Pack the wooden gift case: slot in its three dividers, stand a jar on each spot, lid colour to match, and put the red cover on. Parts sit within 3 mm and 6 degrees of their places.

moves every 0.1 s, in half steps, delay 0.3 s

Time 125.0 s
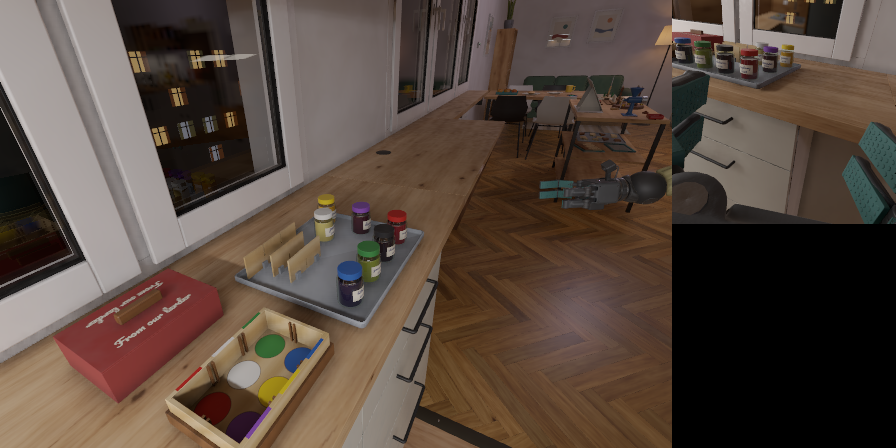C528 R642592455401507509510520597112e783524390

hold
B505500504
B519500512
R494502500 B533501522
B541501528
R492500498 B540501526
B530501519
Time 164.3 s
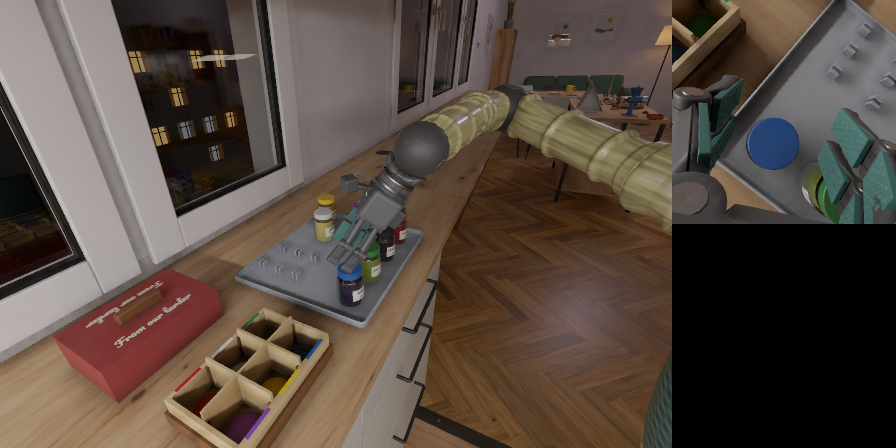C528 R499584381444583507511499599070e608536471

R500520500
hold
hold
R500500498500500500471
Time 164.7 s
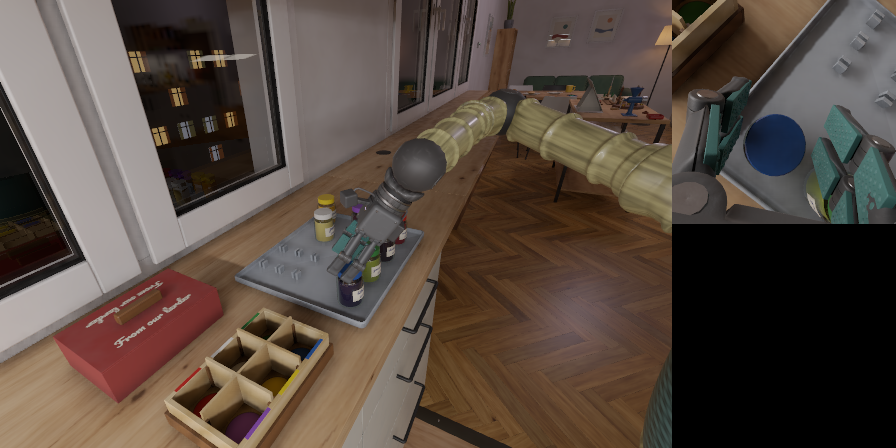C528 R499590381444583507511499599063e607539471

hold
hold
hold
hold
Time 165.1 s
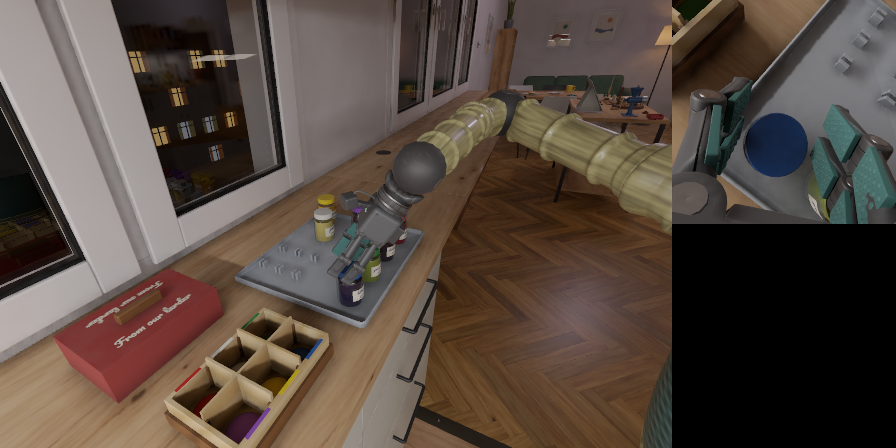C528 R499590381444583507511499599049e607539471

hold
R500486496
R495472490
R480458471e463478484
R467450448e436470474
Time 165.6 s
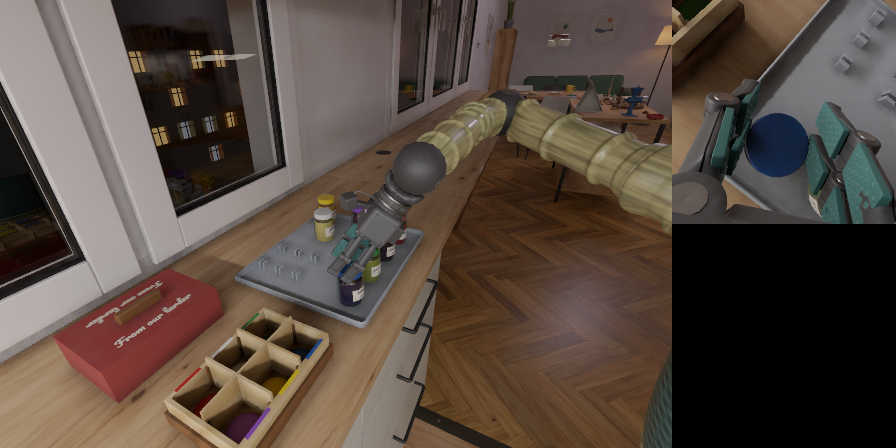C528 R499590381444583507511499599049e607538471

R456448428e416464463
R449448419
R445454415
R445460413
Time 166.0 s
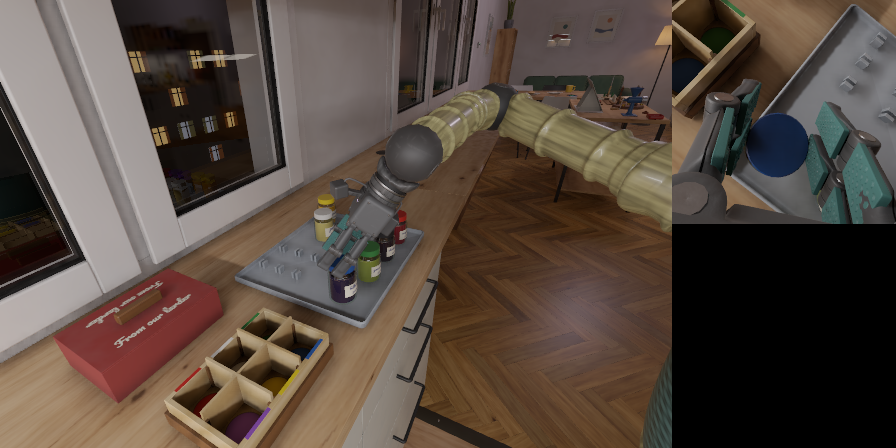C528 R493580371444583507511499599049e594532466

R447470415
R452480425e423482444
R467496448
R482508471
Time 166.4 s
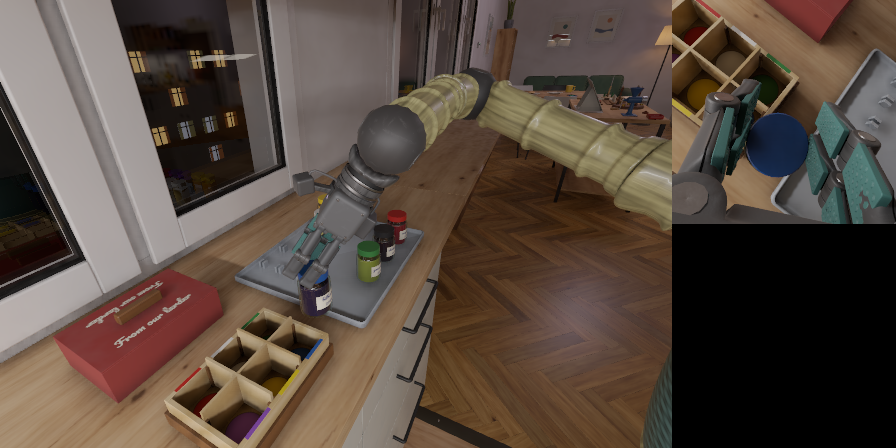C528 R481571352444583507511499599049e574522452

R495508490
R502502496500498500500
hold
hold
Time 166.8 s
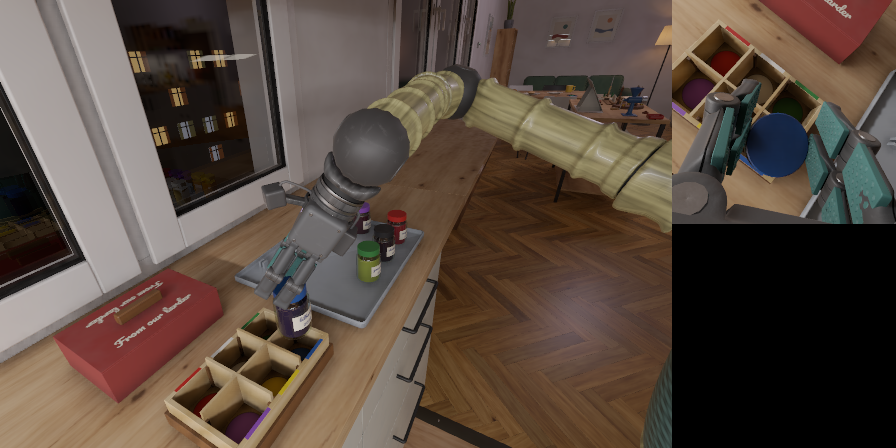C528 R476572344444583507511499599049e566522446

R500510500
R500524500
R500546500
R500560500
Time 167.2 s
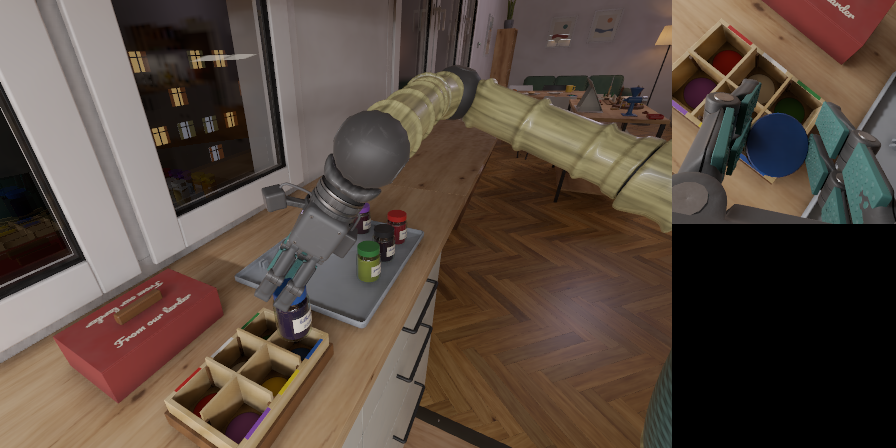C528 R476573344444583507510499599049e566523446

R502558500
R502546500
R502532500e494522500
R502522498
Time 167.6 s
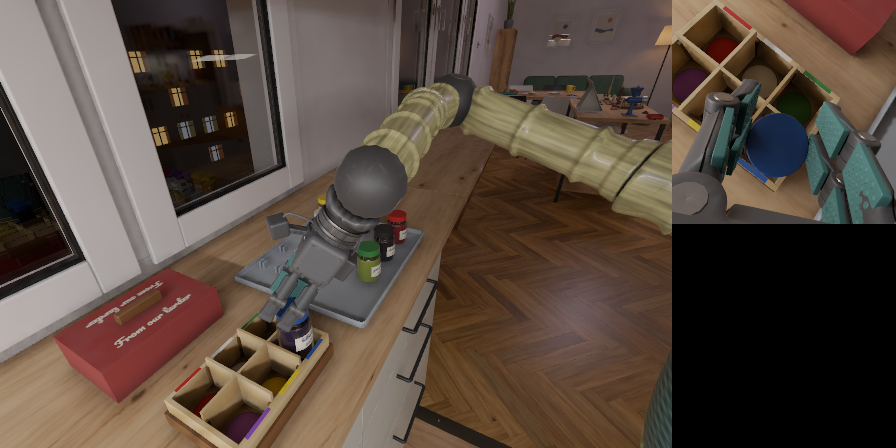C528 R476585344444583507510499599049e564528447

R500510498
hold
hold
R500502500500500500510
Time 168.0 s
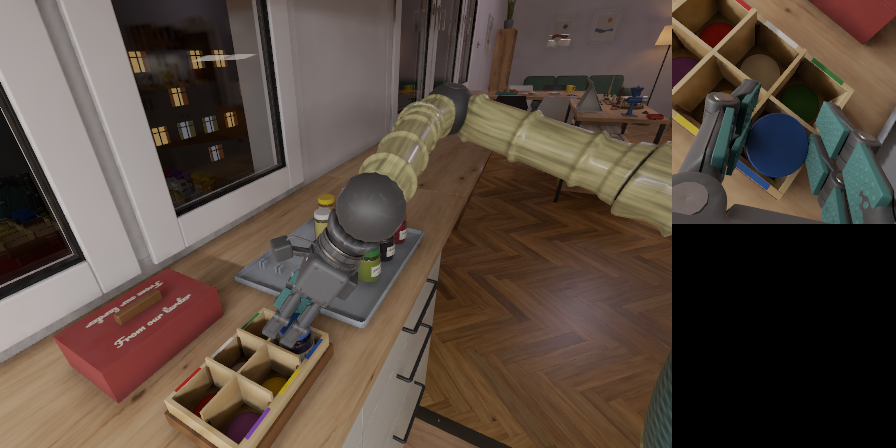C528 R476590344444583507511499599049e563531447

R500502500500500500508
hold
hold
R500492500
R500478500
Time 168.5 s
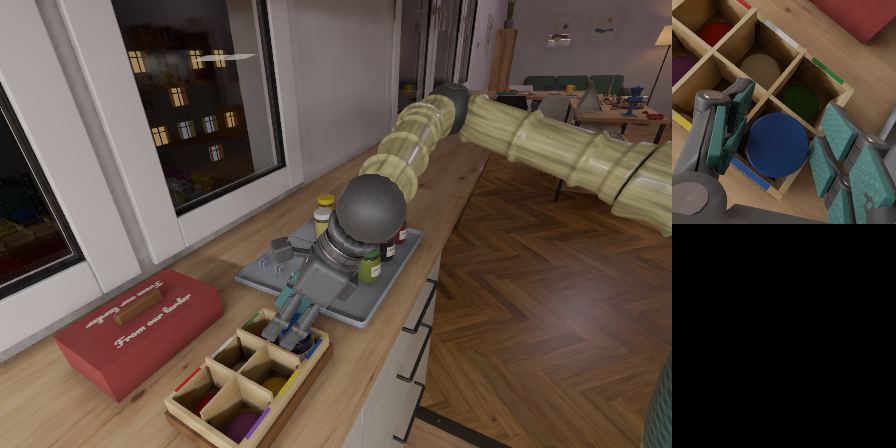C528 R476590344444582507511499599057e563531447

R506466508
R515460523
R531462546500502500517
R546468572500504500500e575498548
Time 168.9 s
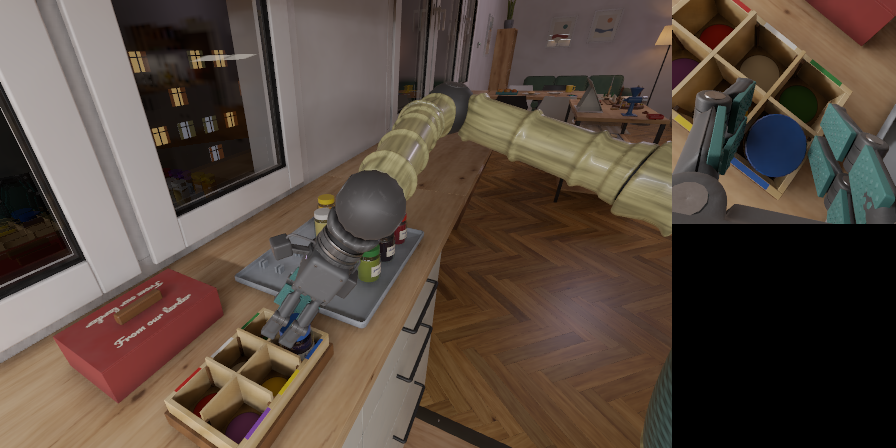C528 R476587344444583507510499599057e565529447

R555476587500506498500e591508559
R557482593500506498500e599512558
R557486593500506500500
R559490593500506500500
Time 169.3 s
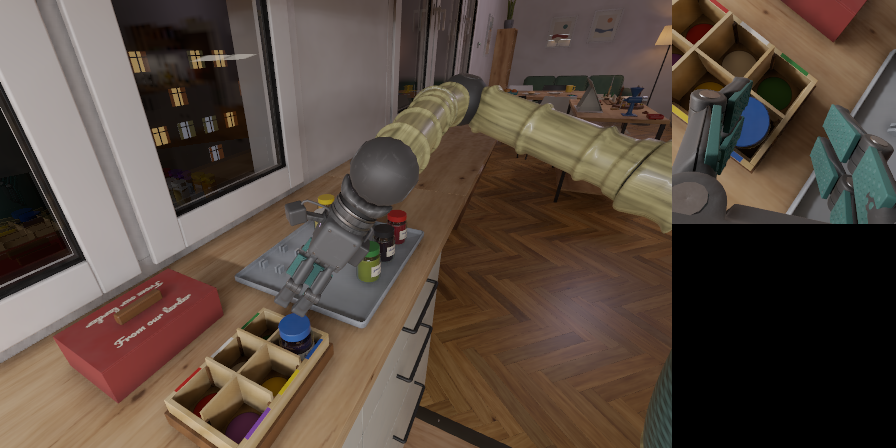C528 R484580357444583508513499599074e580528458

R559494593500506500500
R559498593500506498500e610530538
R555506589502506498500
R553514583502506500500
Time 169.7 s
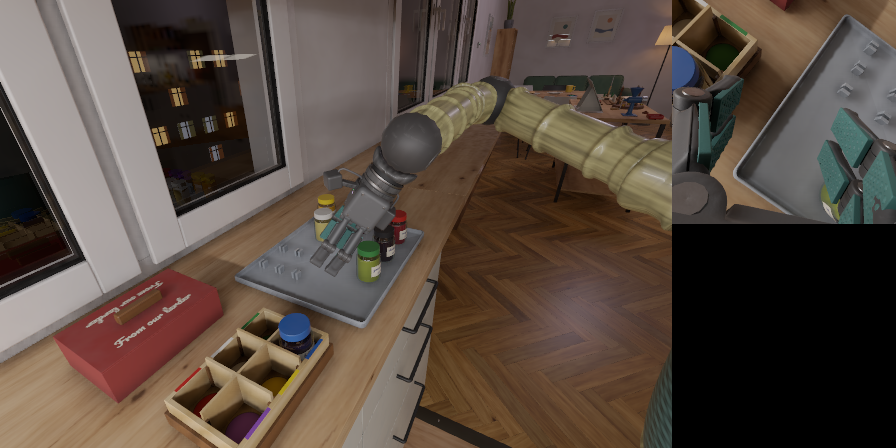C528 R497577378444582510517499599074e605531469

R542518566500504500500
R524522539
R509518516
R500508504
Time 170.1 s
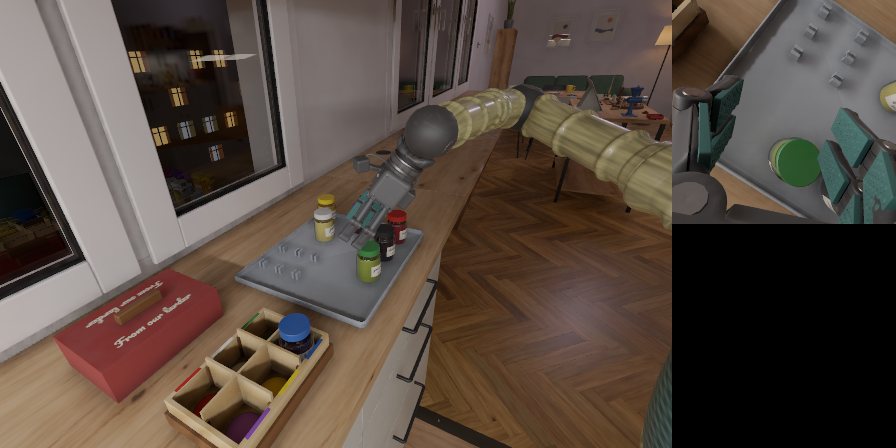C528 R508579397445582512521499598074e628539476

hold
hold
R500500498
R500504498
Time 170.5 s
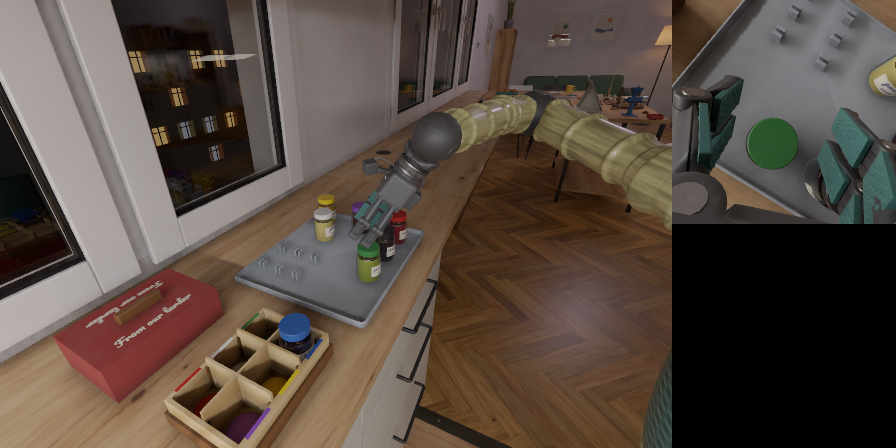C528 R510582401445583512521499598074e630540476

R500512498
R500522498502502500489
R498532498
R498534498
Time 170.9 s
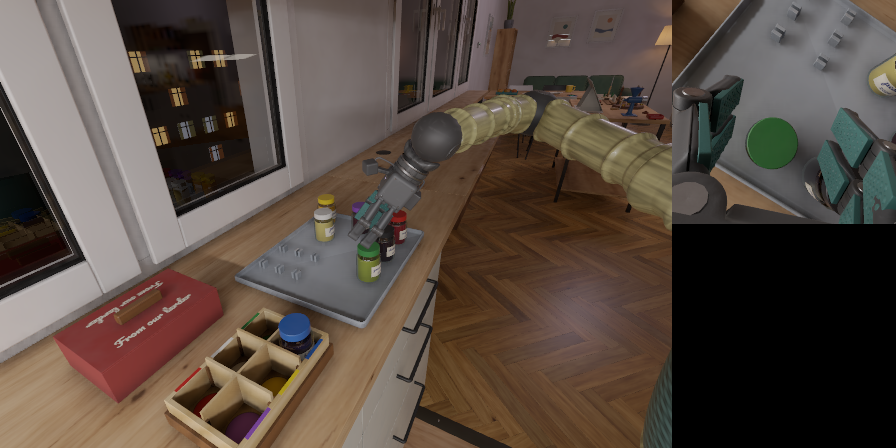C528 R511583401445583513521499598074e630541476

R500524498
R502512498
R502506498
hold
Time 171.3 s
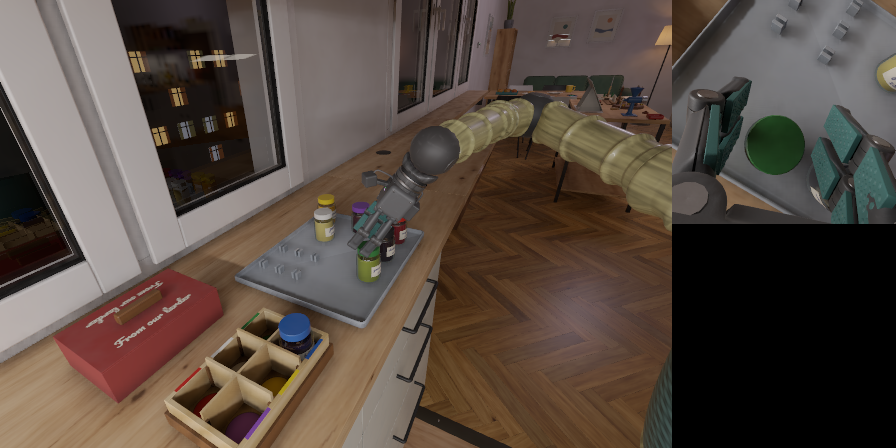C528 R510589401445583514522498598063e629542476

hold
R500498500500500500471
hold
hold
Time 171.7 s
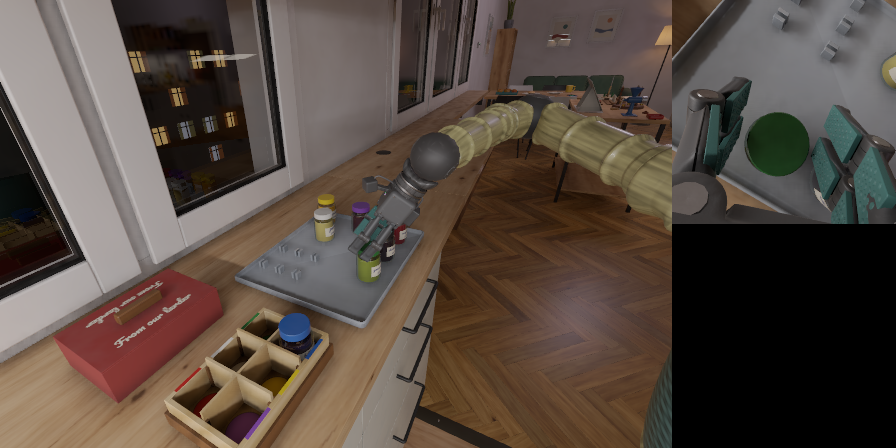C528 R510591401445583514522498598063e629543476

R500500498
hold
hold
hold
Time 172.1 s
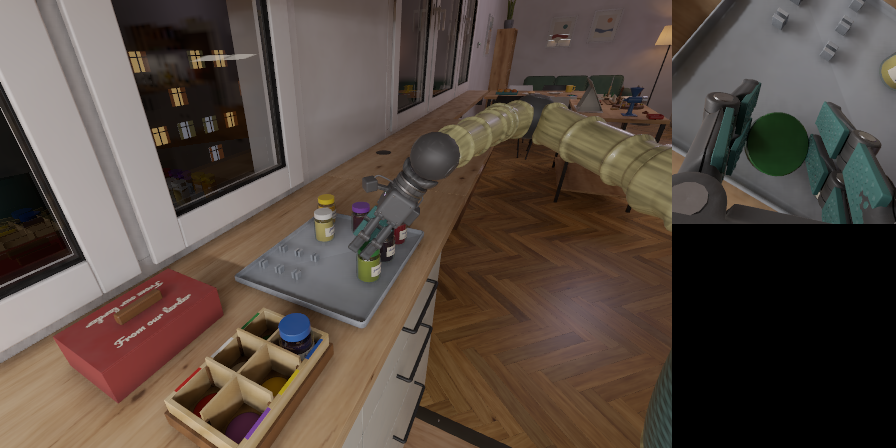C528 R510590401445583514522498598049e630543476

hold
R498488496
R492474492e490492499
R475458475e459480492
R455450454e425468484
R436450438e400460476
R428456430500500500500
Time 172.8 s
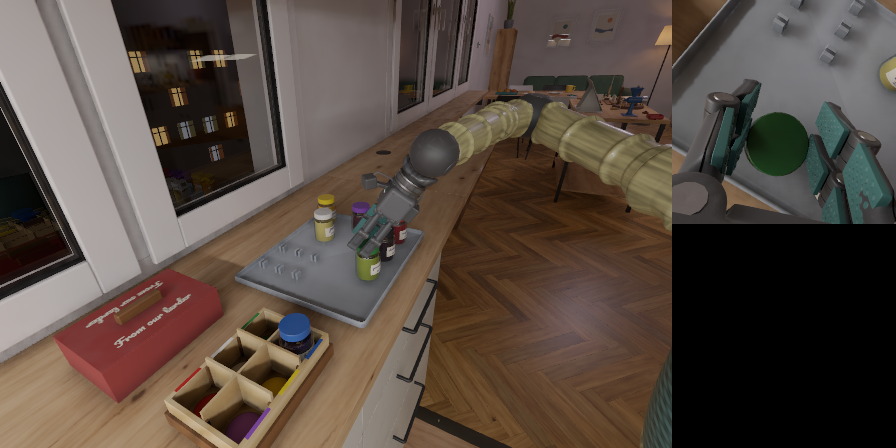C528 R509587400445583513522499598049e625541476

R428458428
R428460428
R426464426e399466454
R424466426e401472450
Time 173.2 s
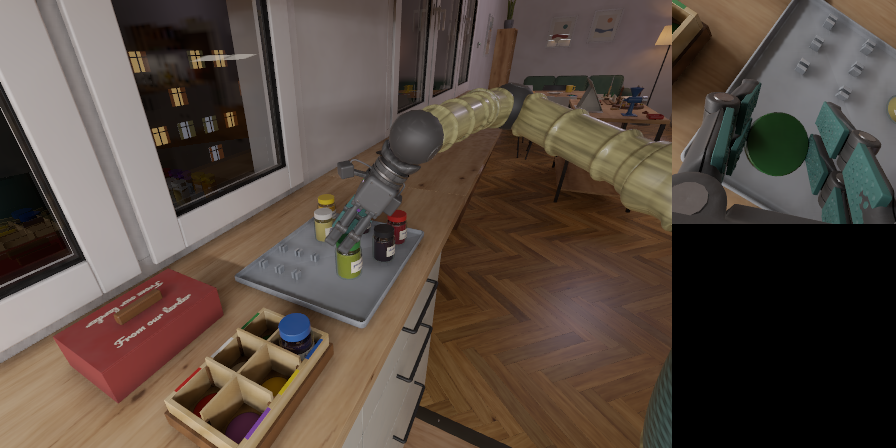C528 R495577386446583514522498598049e602531468

R424468426e407472445
R426470426500498500500e413474443
R430476428
R434484436
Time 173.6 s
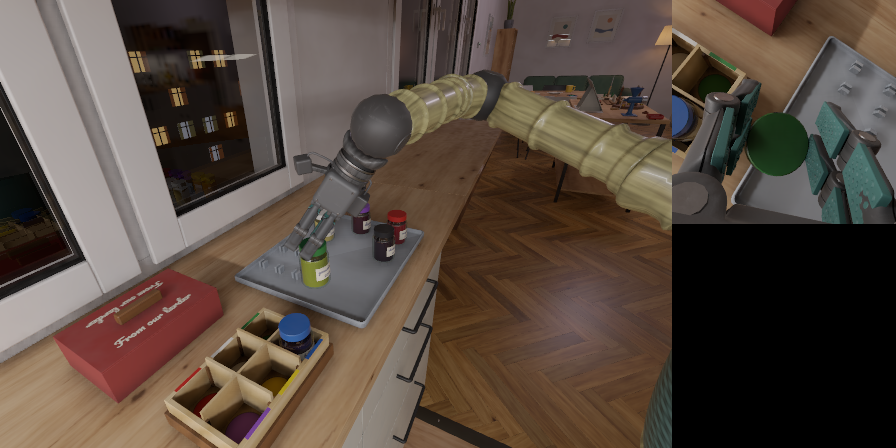C528 R479569370446583514522498598049e580524456

R453494455
R474504473
R489504491
hold
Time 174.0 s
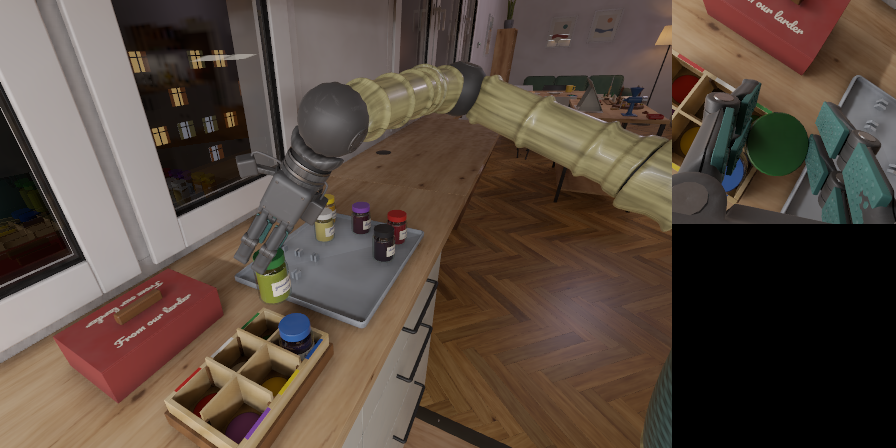C528 R464565355446583513521498598049e565519444

R502498500
hold
hold
hold
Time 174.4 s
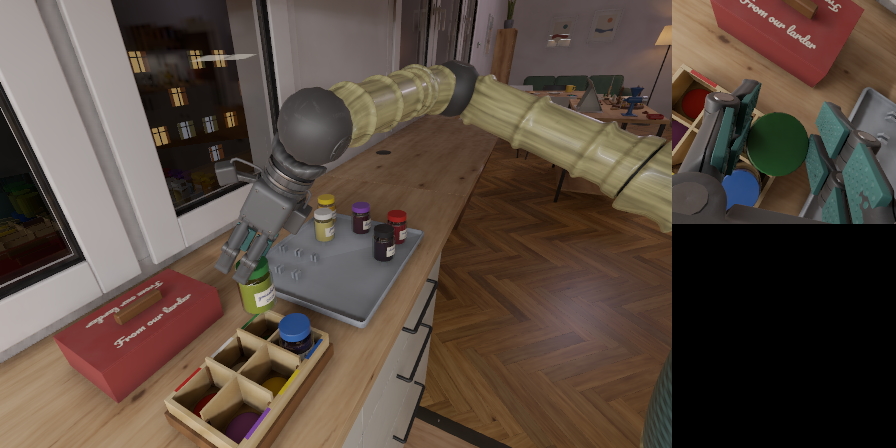C528 R461566352446583513521498598049e563520443

hold
R502498502
hold
hold
hold
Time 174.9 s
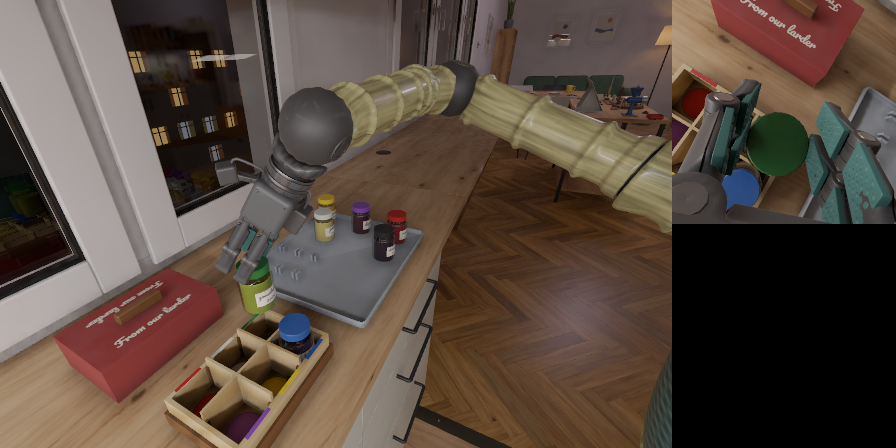C528 R461566353446583513521498598049e563520443

R500510496
R502524494
R502540496
R500552498e492530504
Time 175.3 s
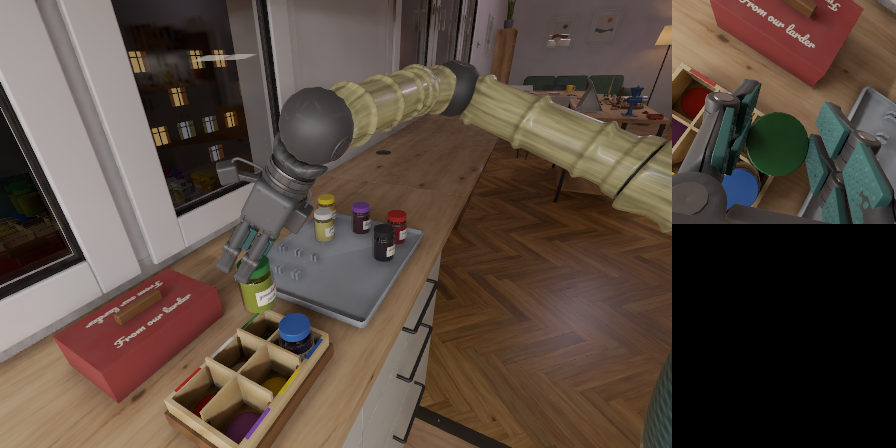C528 R461567353446583513521498598049e563520443

R500562498e490536505
R500566498e492534506
R502556498
R502542498
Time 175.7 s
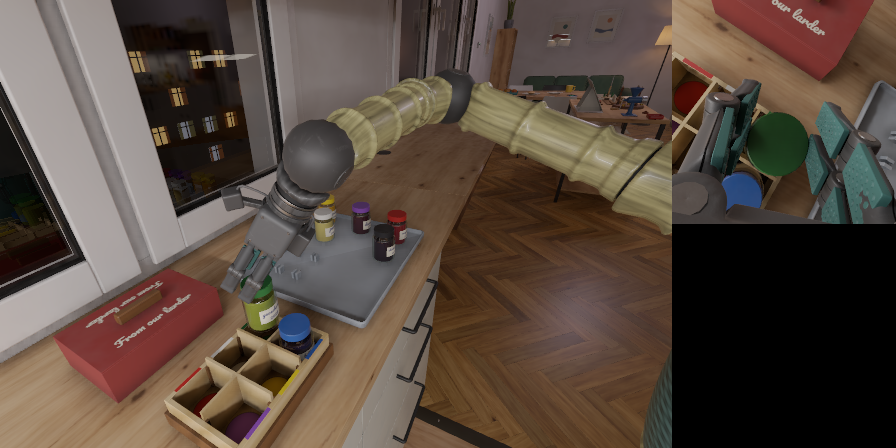C528 R461579352446583513521498598049e561526444

R502528500
R502520500
hold
hold
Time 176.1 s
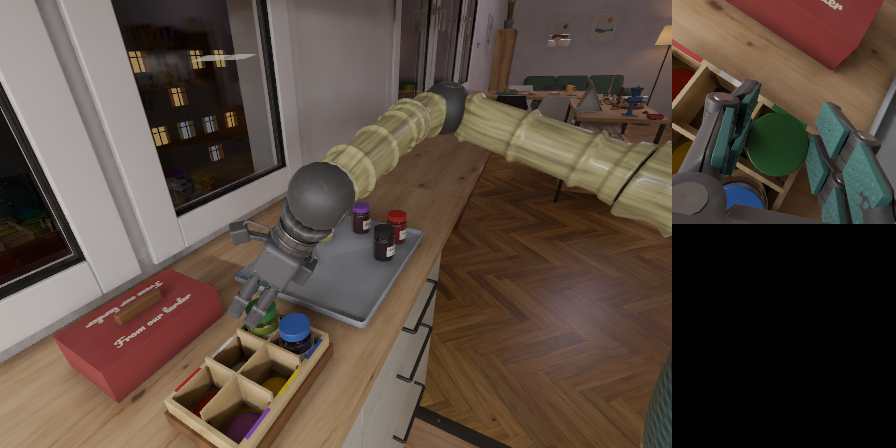C528 R461589352446583513521498598049e560531444

hold
R500502500500500500510
R500502500500500500508
hold
hold
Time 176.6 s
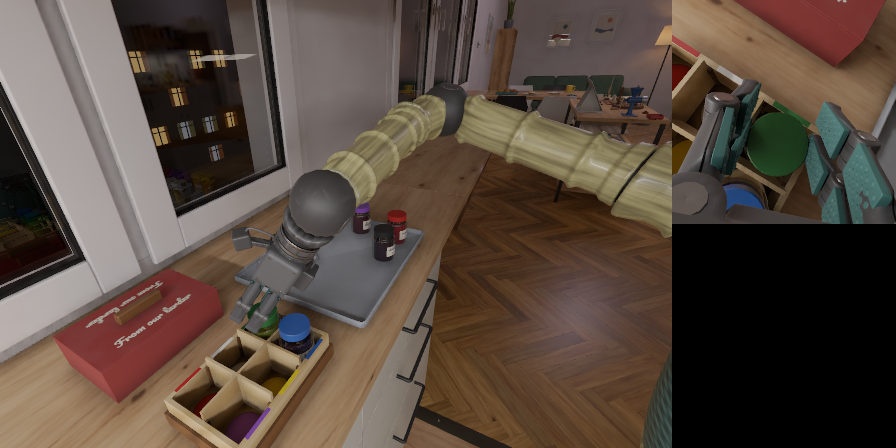C528 R462590352446583513521498598049e560531444

R500492498
R500480498
R502470506
R505466520
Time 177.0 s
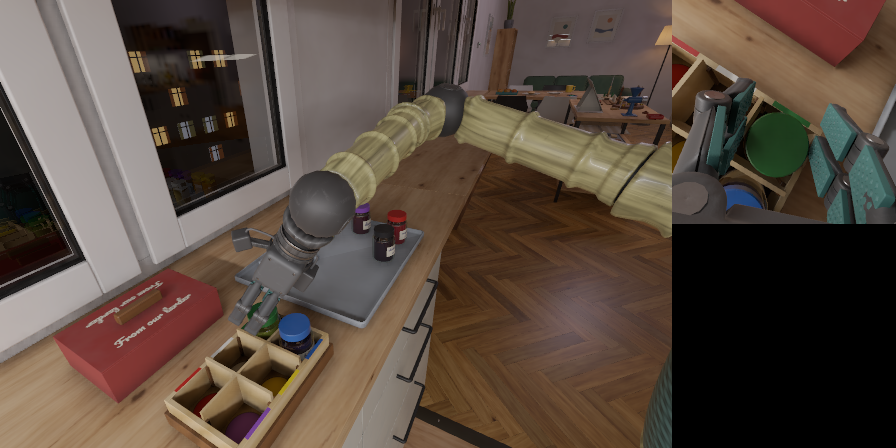C528 R462590352446583513521498598057e560531444

R511468545500496500500
R518474573500492500500e563508549
R525480593500490502517
R526484599500490502500
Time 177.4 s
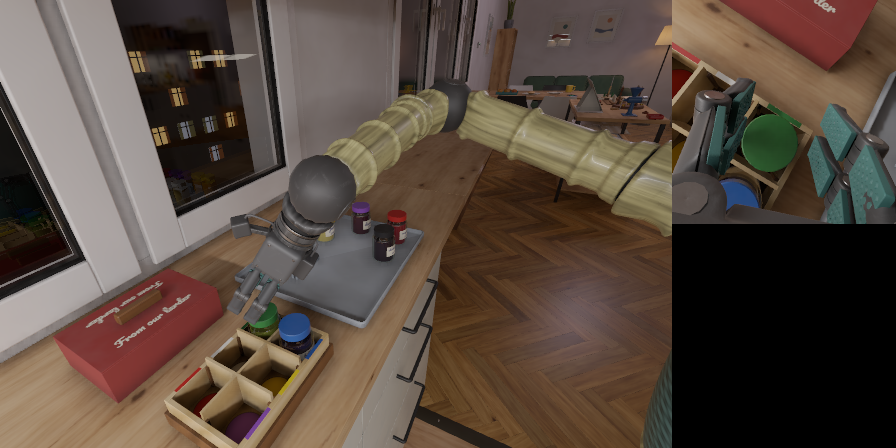C528 R462584355446583513521498598057e565528447

R526484599500488500500
R526486599500488500500
R526490603500488500500e593526547
R526492603500488500500e588530541
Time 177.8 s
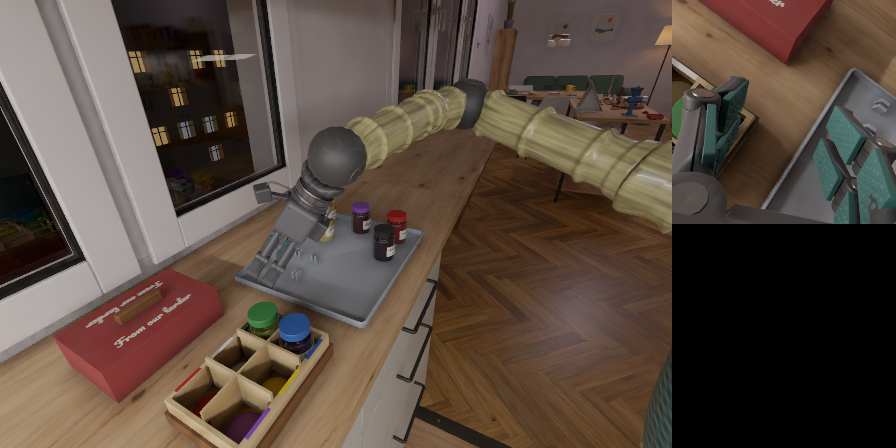C528 R467580376444582509513498599074e584531461

R524494603500488502500
R526494601500488502500
R528496599500488500500
R526498601500488500500
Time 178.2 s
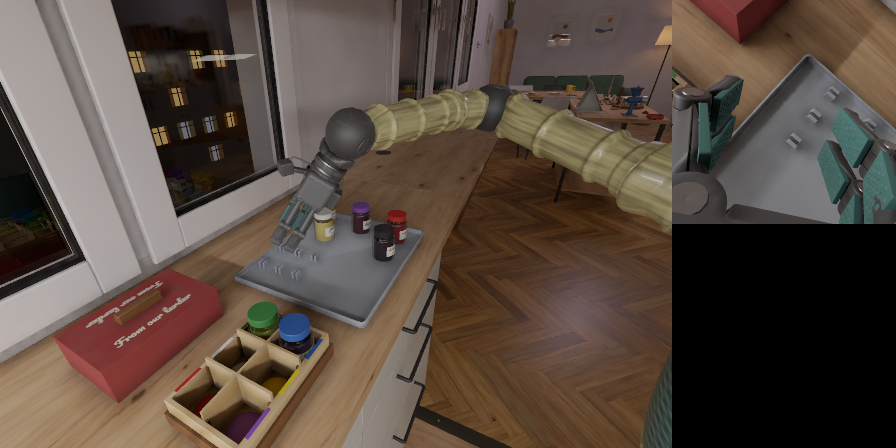C528 R473577399443582503503499600074e604536470

R524502603500488502500e569528516
R526504603500488502500e567532514
R526508597500490500500
R523512591500492500500
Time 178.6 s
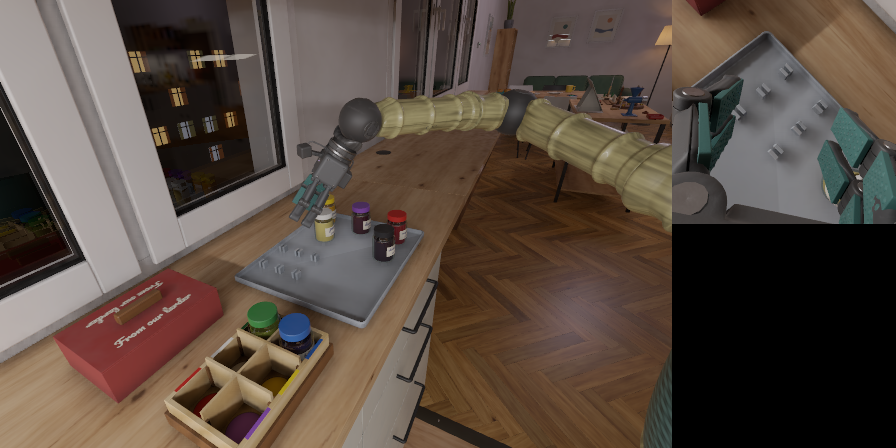C528 R478577422443582497493499600074e622541475

R518516571502494500500
R510520541
R505516518
hold
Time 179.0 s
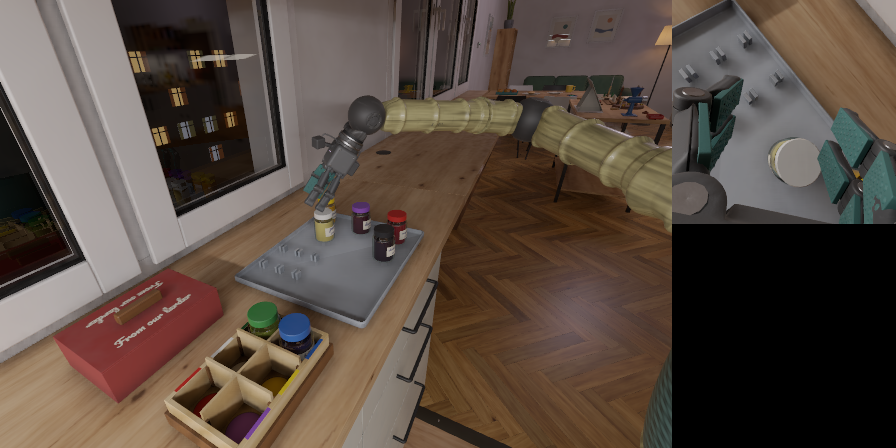C528 R483579443443582492486499599074e633546477

R500500498
hold
hold
hold
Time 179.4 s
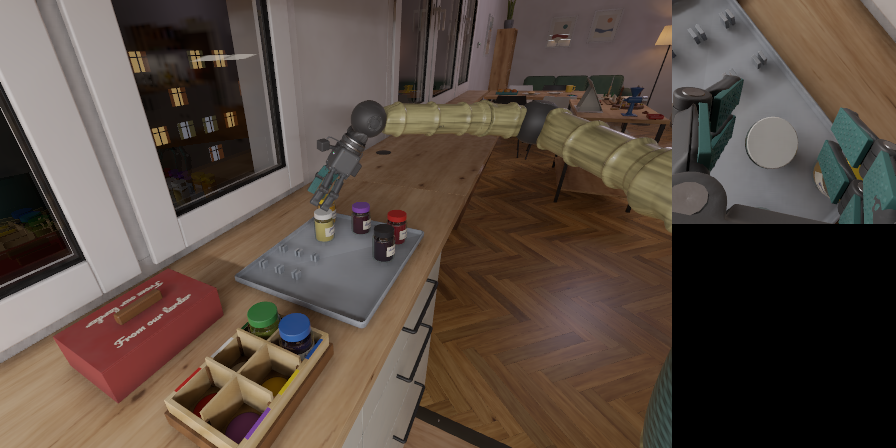C528 R484582447443582492485499599074e634547477

hold
R500498496
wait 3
R498506498
R498516498500500500489
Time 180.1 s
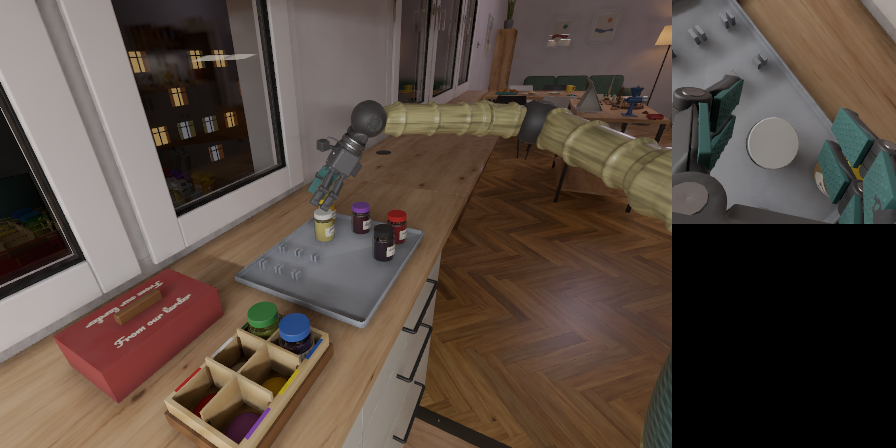C528 R484582447443582493485499599074e634547477

R498528498
R498534498
R500530498
R500518498500498502500
R500508498
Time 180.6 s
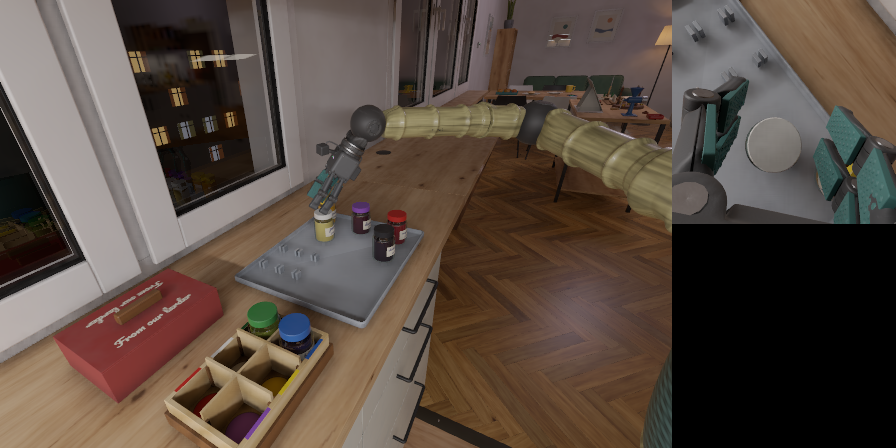C528 R483587446443582492485499599063e634548477

R502502498500500500500
hold
R500498500500500500471
hold
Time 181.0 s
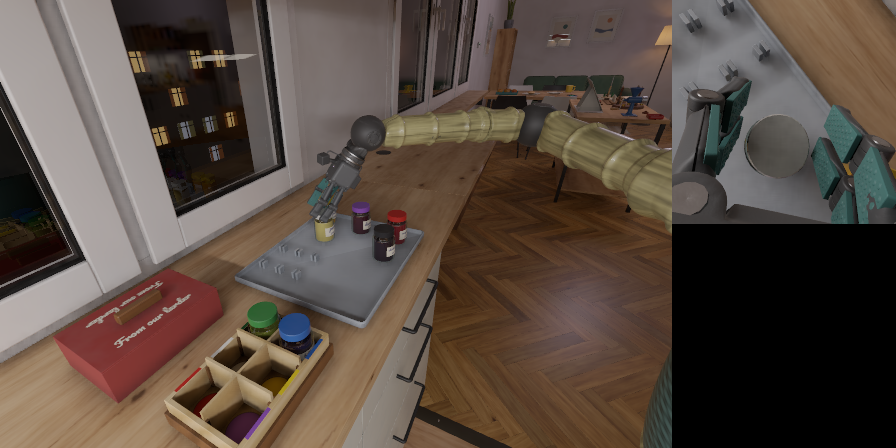C528 R483591446443581492484499599063e634549477

hold
hold
hold
hold
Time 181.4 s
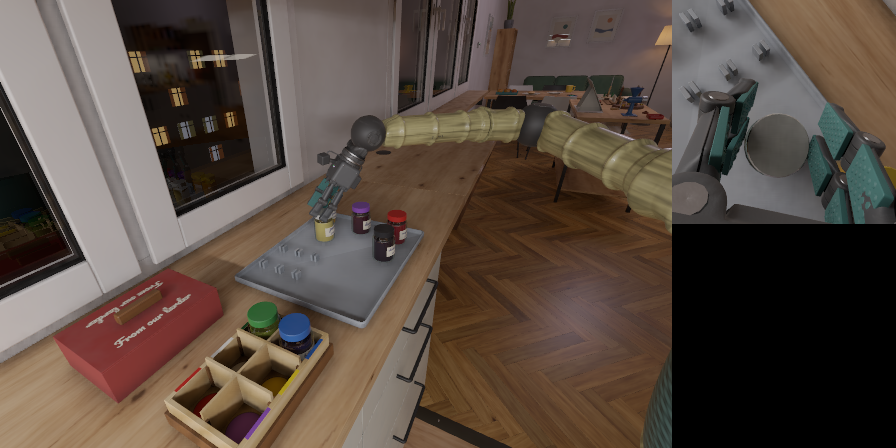C528 R484590446443581492485499599049e635549477

R500486496
R497470490
R490454467
R483444441
R477446419e456482495
R475454407
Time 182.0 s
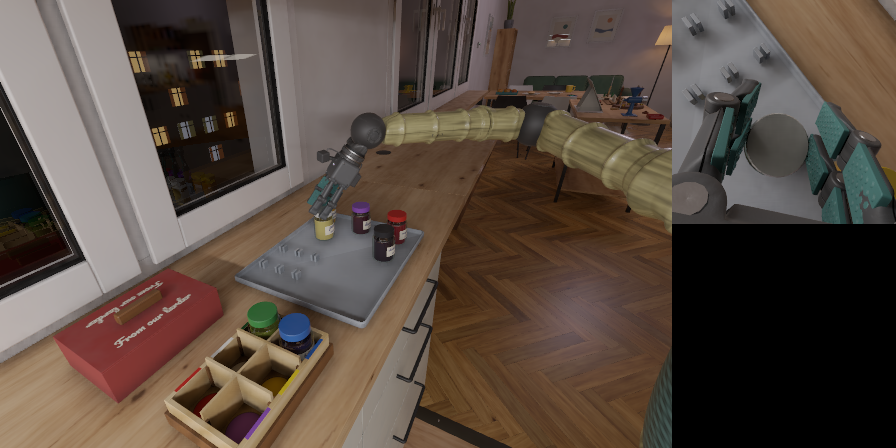C528 R483587445443581492485499599049e633547477

R472466401
R470466400
R470470398
R470474400
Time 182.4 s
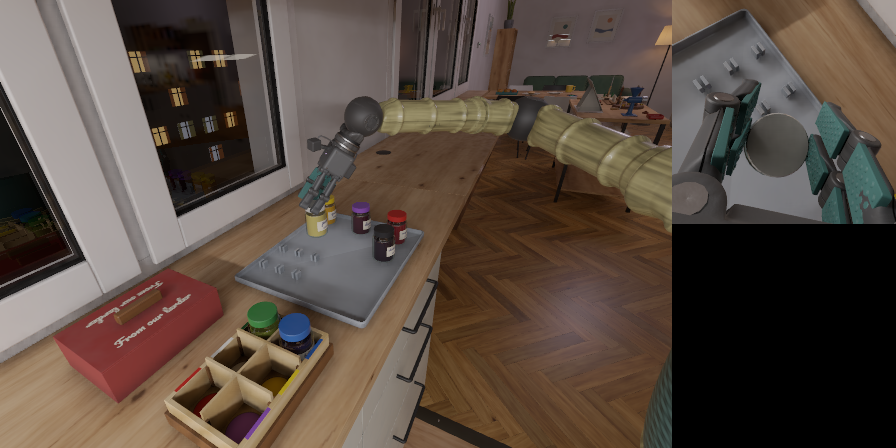C528 R478576427443582492485499599049e621541475

R472478399e427478476
R472480399
R472480397
R472480397
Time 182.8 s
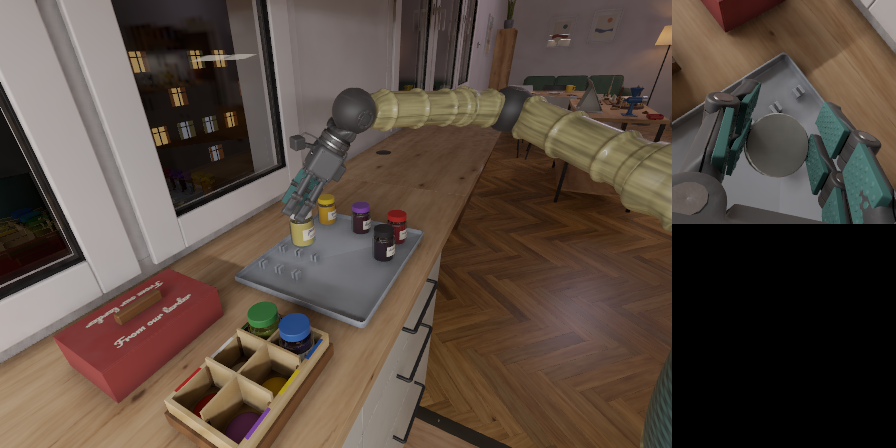C528 R472570405443582492485499599049e606535470

R472482397e424474462
R470484398e422478458
R470488400e423476454
R470488398e425474450
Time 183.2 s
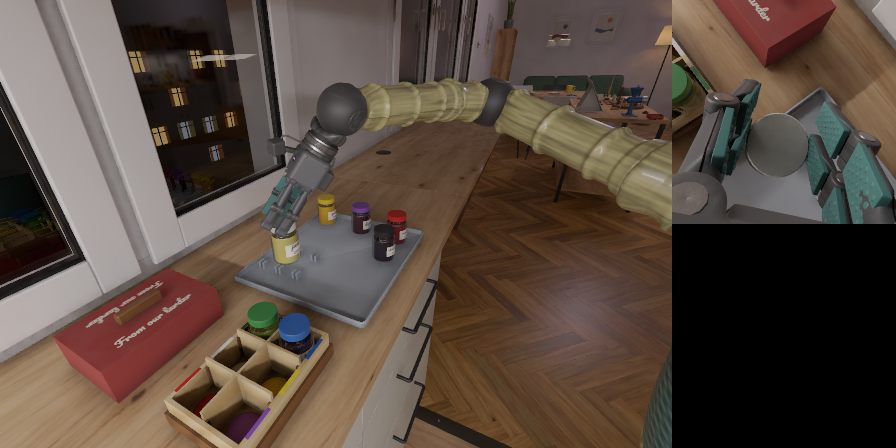C528 R466567382442581492485498599049e589529463

R472488395e425476446
R472492399
R473498405
R477502413500498500500
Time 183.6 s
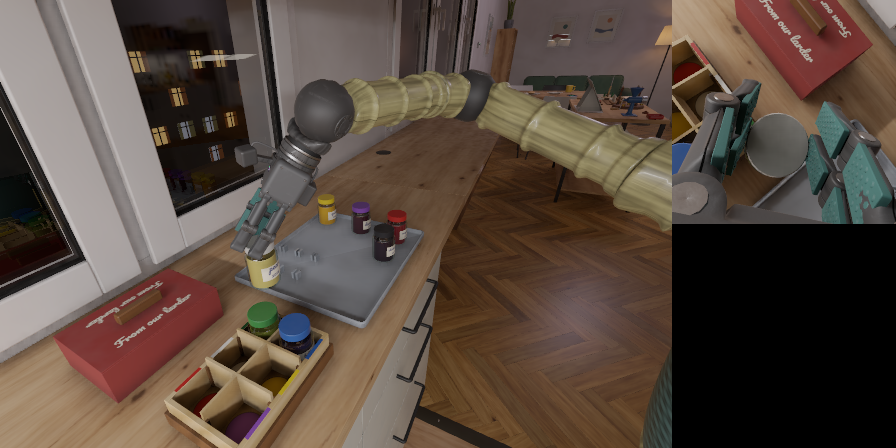C528 R460564359443581492485499599049e572523451

R485506439
R492510466
R497506488
hold
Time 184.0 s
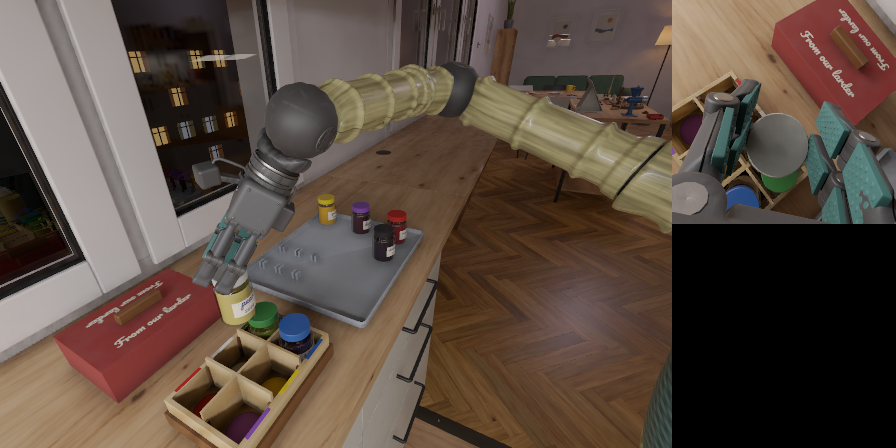C528 R454564339443582492484498599049e560519440

hold
hold
hold
R502500500
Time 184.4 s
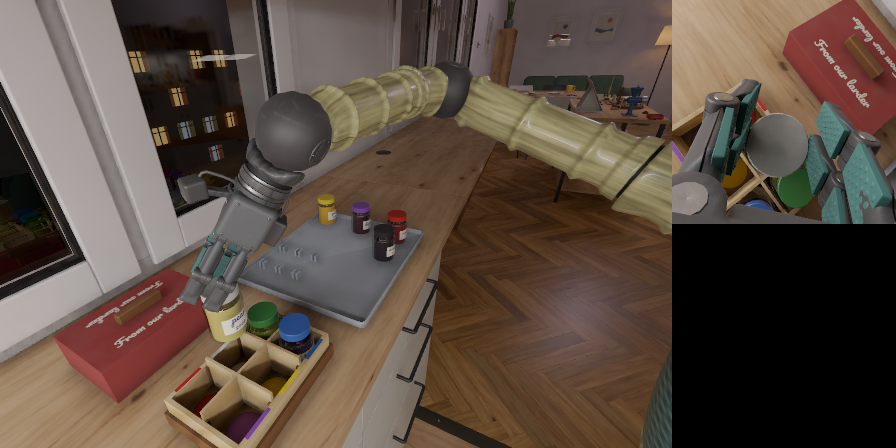C528 R453566337443581492484499599049e558520439

R502500500
hold
R502498500
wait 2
R500508500
R500522500e494518502
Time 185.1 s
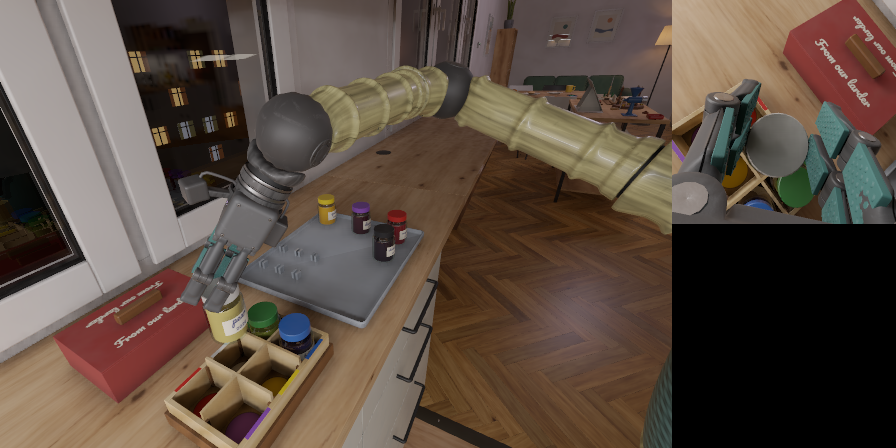C528 R454566337443581492484499599049e558520439

R502542500
R502556500500500498500
R502564498
R500564498
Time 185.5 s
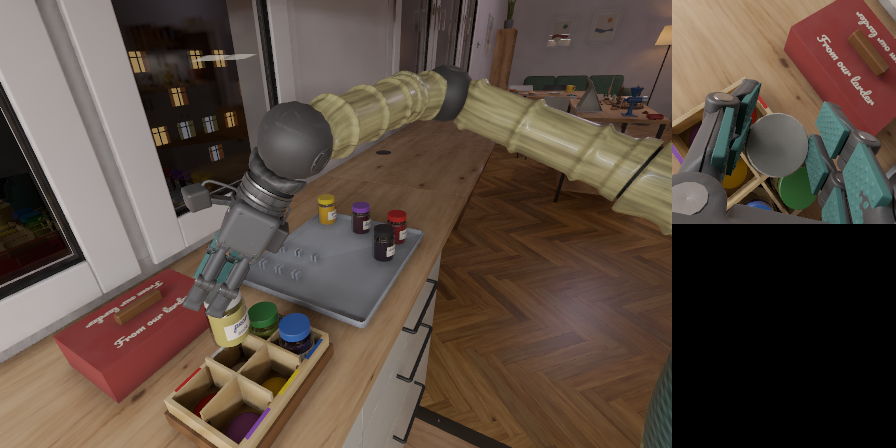C528 R454571337443581492484498599049e558523439

R500554500
R502542500
R502530498
R502520498
